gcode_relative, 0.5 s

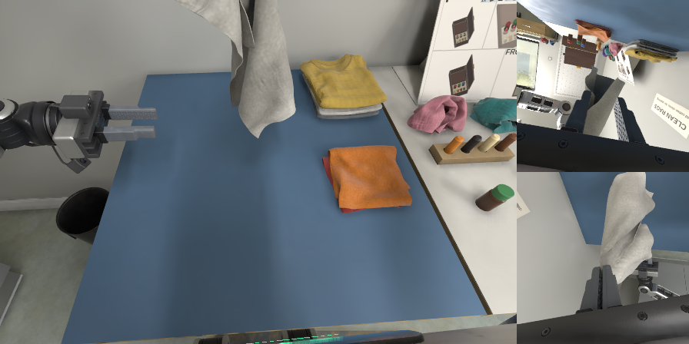R 458 -28 520, 43 34 -84, -89 1 -45, 2. L 444 152 241, 7 -99 -14, 100 8 0, 34. Base. Head -5 55. Camera 112 -6 546, 57 -5 -82, -9 -100 0

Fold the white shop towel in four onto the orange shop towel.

G4 P0
